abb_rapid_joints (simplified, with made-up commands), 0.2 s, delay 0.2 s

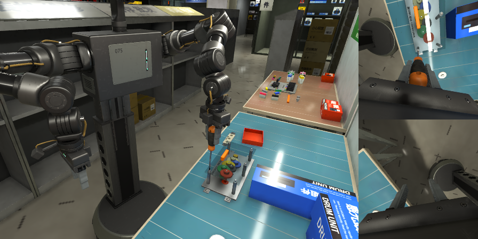R joints 107 61 -120 128 -73 -3 -116, 391 -390 180, 0 0 -100, -100 0 0, 55. L joints 111 -2 -125 79 -59 26 -107, 573 43 231, 0 1 -100, 99 -15 0, 33. Torso joints 803. Base. Camera 977 -538 661, -63 63 -45, 70 71 2
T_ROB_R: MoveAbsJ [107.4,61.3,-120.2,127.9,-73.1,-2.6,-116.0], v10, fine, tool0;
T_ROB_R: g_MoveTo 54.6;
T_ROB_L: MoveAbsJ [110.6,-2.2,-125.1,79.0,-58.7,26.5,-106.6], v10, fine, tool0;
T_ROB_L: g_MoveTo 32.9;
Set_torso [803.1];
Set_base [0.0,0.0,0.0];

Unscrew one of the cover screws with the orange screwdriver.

T_ROB_R: MoveAbsJ [107.4,61.2,-120.2,127.8,-73.1,-2.5,-116.0], v10, fine, tool0;
T_ROB_L: MoveAbsJ [105.2,0.2,-114.8,75.7,-70.1,20.8,-56.6], v300, fine, tool0;
T_ROB_L: g_MoveTo 1.3;
Set_base [-0.1,0.0,0.0];
